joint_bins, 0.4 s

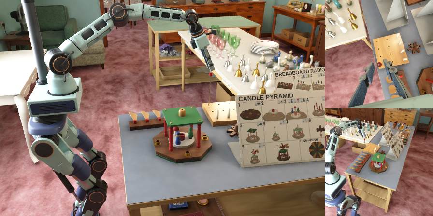R joints -21 56 -39 50 35 59 -9, 789 59 267, 39 -1 -92, 0 -100 1, 34. Torso joints 358. Base. Camera 290 -1414 794, 14 88 -45, 99 -17 -2

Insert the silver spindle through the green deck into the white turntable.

127 132 133 141 130 112 124 63 128 128 128 128
